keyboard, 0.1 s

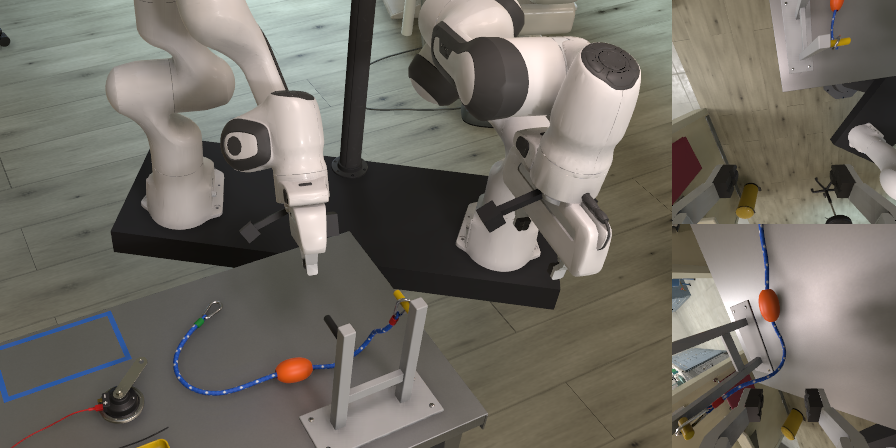R 13 1025 1020, 14 83 -55, -12 56 82, 36. L 315 786 836, -8 100 -1, -34 -2 94, 80. Camera 1170, 4 67 74, 100 -6 0

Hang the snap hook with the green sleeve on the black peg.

R> a15 f4 w1 i1 e10 l5
